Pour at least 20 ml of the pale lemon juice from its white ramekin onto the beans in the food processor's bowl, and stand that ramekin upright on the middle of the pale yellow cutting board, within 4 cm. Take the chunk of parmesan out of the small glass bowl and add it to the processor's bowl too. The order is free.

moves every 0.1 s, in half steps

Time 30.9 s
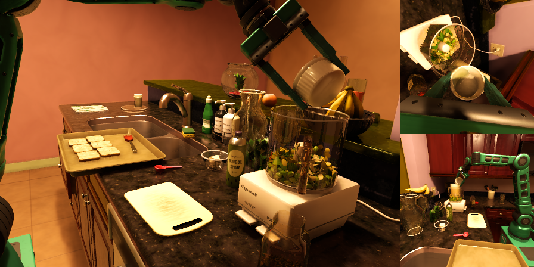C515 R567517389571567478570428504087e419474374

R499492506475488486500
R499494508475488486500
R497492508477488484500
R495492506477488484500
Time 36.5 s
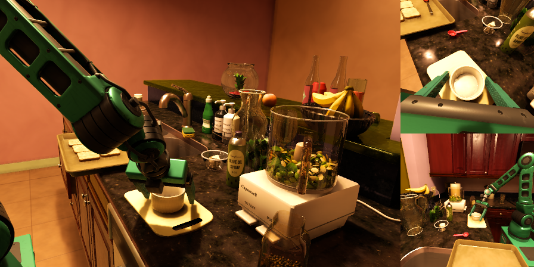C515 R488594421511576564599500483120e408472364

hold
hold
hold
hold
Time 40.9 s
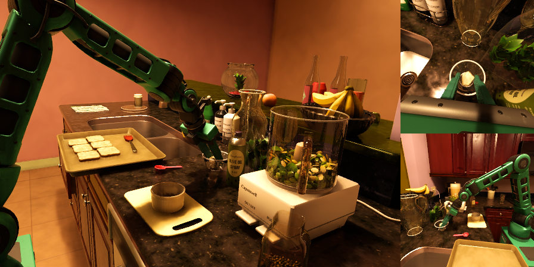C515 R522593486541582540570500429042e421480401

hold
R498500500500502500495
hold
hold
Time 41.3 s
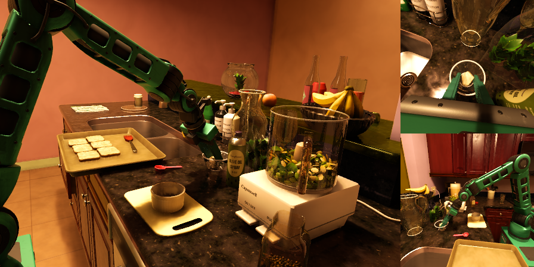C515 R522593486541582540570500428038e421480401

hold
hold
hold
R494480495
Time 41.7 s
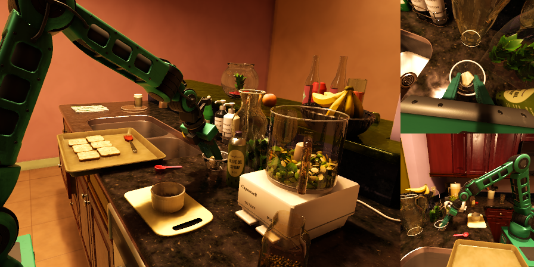C515 R522593486541582540570500428038e421480401

R493456491
R491426487
R492410483
R494396475
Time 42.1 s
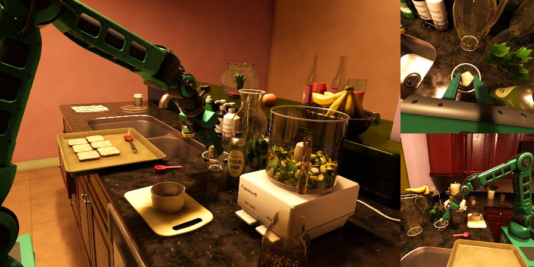C515 R521580483541582540570500428038e417477394

R501392468498504500500
R510392461498508502500
R516400457498512504500
R525400448498516504500
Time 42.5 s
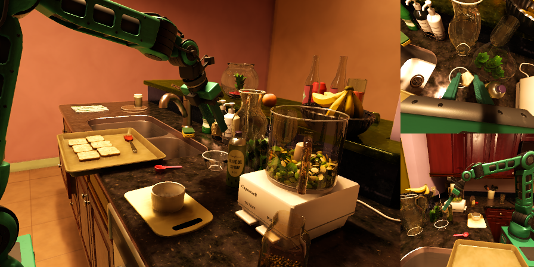C515 R523558476542583537566500425038e413474384

R529406444498518502500
R538410439498518502500
R542416440498518504500
R546418436498518504500
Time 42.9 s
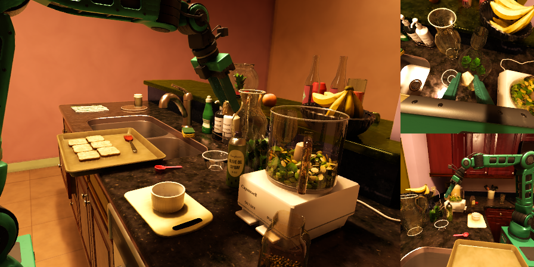C515 R531539463544585530555500417038e413474381

R544422434498518504500
R547424428498518504500
R549434426498518504500
R551444420498518502500
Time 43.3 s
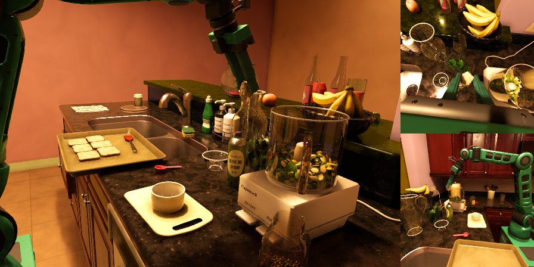C515 R542523448544587522544501410038e418475382

R554450413498520502500
R555462409498518504500
R555472405498518504505
R555486401498518504500
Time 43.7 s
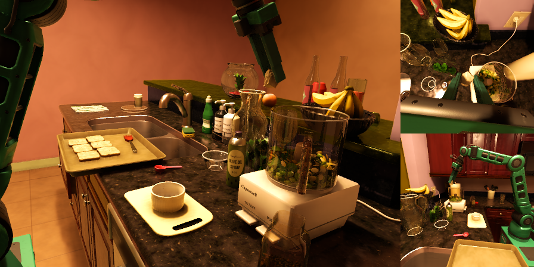C515 R554515429545588515531500405038e427477382

R553494404498516502500
R553502402498512502500
R546504412500508500500
R536508431
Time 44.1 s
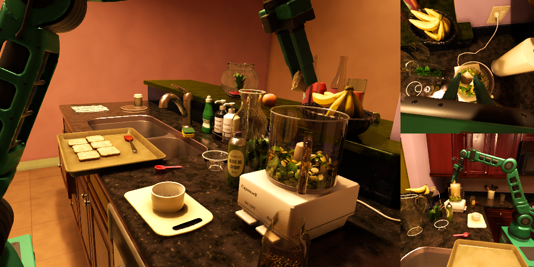C515 R566515409544589510522500403038e437479377

R522502454500502500500
R510500477
hold
hold
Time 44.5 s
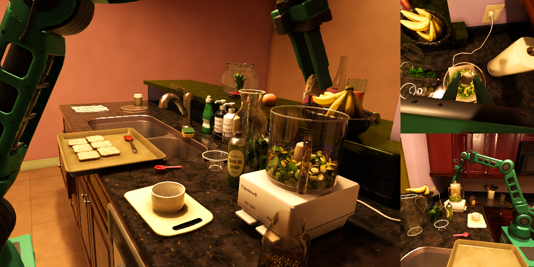C515 R569516403544589510522500402038e440480374

hold
hold
hold
hold
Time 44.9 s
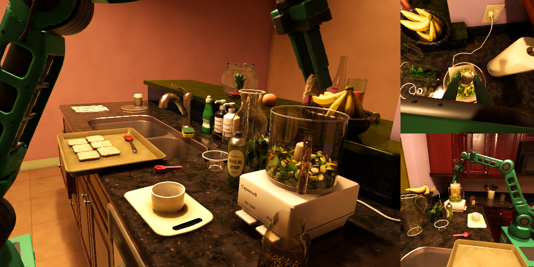C515 R569516403544589509522500402038e440480374

hold
hold
hold
hold
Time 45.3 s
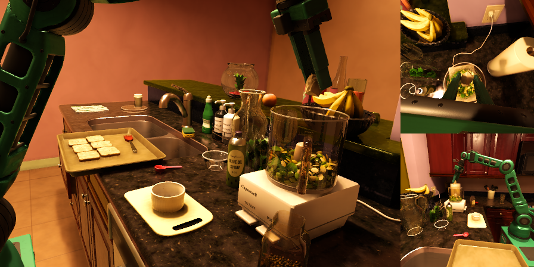C515 R569516404544589509522500402038e440480374

hold
R504518500
R512542501
R520568504
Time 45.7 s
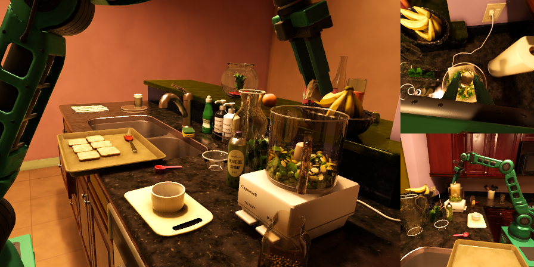C515 R571520404544589509522500402038e440480375

R526584504
R528594507
R522594504
R512586501e535522537
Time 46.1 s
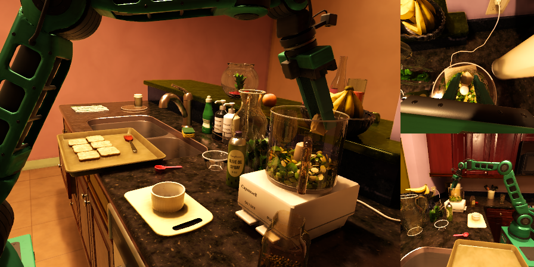C515 R577540405544589510522500402038e442482379

R504570500
R500552502
R498536498500500500510
R498516498
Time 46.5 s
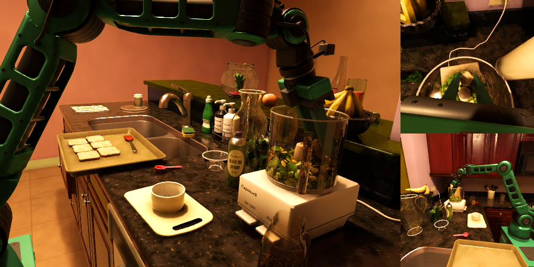C515 R578553405544589510522500402038e443482383

R498504498
hold
hold
hold
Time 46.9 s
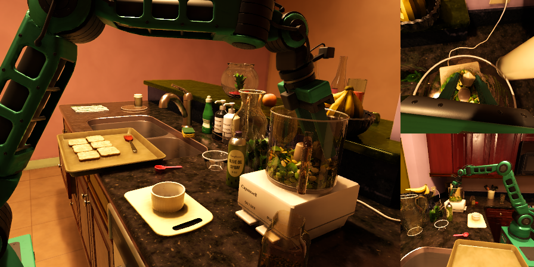C515 R578554405544589510522500402048e443483383

hold
hold
hold
hold
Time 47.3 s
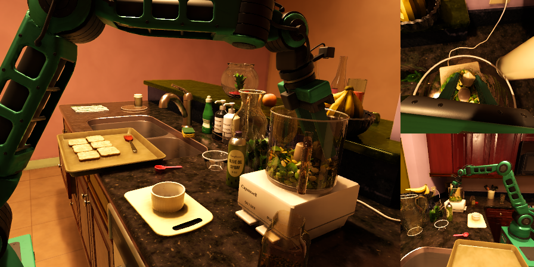C515 R578554405544589510522500402048e443483383

R492476497
R484452497
R472426493
R465414491
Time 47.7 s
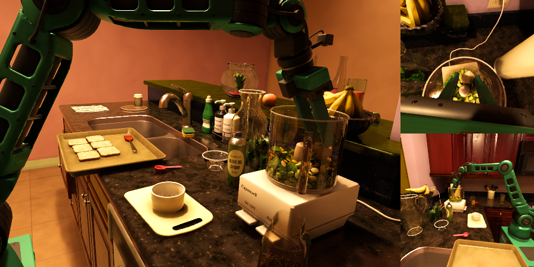C515 R575545405544589510522500402048e440481381

R455402490
R451408489500500500540
R447412489500500500540
R451422487500500500540
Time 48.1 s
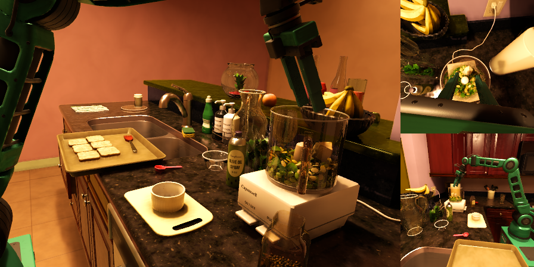C515 R565525403545589510522500402065e432478376

R461438490500500500540
R471456491500500500522
R484482497
R492492499
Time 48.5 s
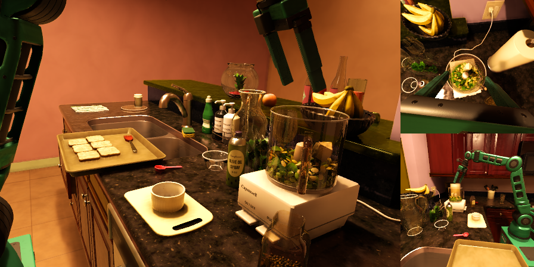C515 R559516401545589510522500402110e428476374

hold
hold
hold
hold
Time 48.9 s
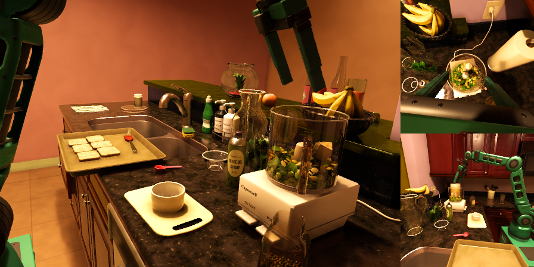C515 R559516401544589510522500402110e428476374

hold
hold
hold
hold
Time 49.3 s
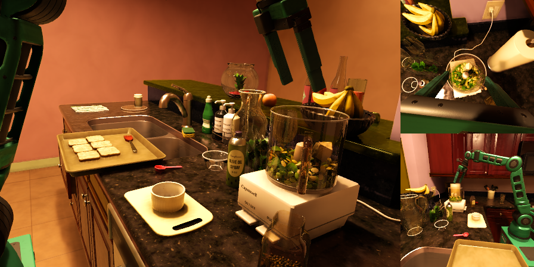C515 R559516401544589510522500402110e428476374

hold
hold
hold
hold
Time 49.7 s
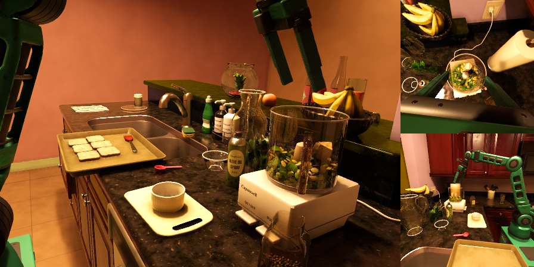C515 R559516401544589510522500402110e428476374

hold
hold
hold
hold
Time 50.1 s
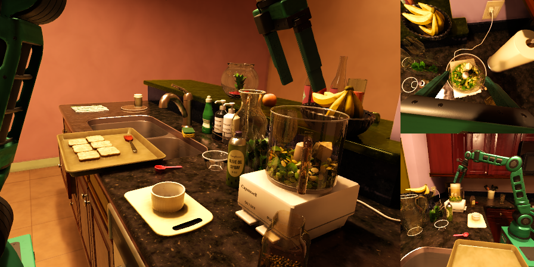C515 R559516401544589510522500402110e428476374

hold
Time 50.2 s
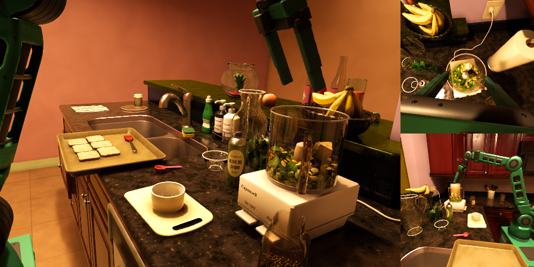C515 R559516401544589510522500402110e428476374

hold
hold
hold
hold
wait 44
done
